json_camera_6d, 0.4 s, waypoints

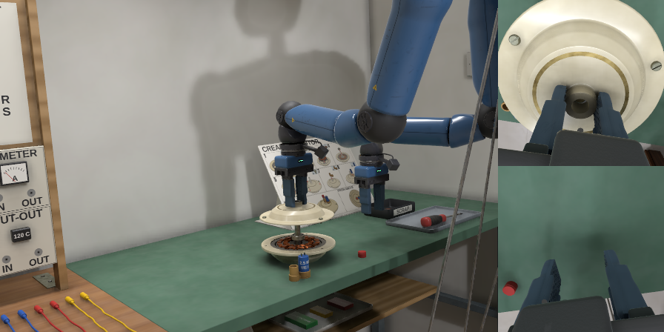R 351 118 1504, 6 99 14, 78 -13 62, 48. L 123 91 1383, 6 99 14, 77 -14 62, 32. Base. Camera 438, -6 -99 -14
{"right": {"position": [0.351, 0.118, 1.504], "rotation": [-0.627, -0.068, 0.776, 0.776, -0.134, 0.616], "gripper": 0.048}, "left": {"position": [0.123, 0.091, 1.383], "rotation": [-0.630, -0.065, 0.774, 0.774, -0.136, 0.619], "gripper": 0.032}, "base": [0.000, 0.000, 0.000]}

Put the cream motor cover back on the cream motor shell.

{"right": {"position": [0.351, 0.118, 1.503], "rotation": [-0.627, -0.066, 0.776, 0.776, -0.133, 0.616], "gripper": 0.048}, "left": {"position": [0.125, 0.131, 1.388], "rotation": [-0.630, -0.067, 0.773, 0.774, -0.136, 0.619], "gripper": 0.000}, "base": [0.000, 0.000, 0.000]}
